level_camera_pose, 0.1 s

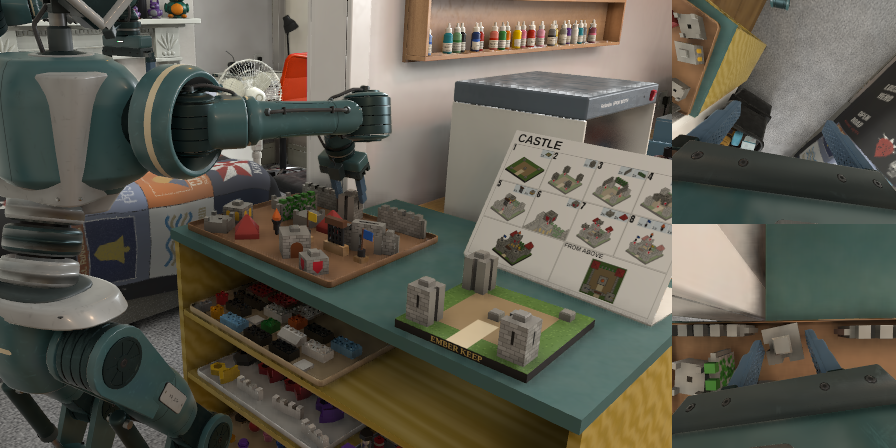R 46 456 1514, 21 92 34, 85 1 -53, 56. L -493 220 1604, 0 100 0, -93 0 38, 110. Base. Camera 1322, 1 33 94, 100 -2 0
R511614628521592534585501447056 L377555651500600500407500538110 B500500500

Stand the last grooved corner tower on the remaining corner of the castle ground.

R511616628
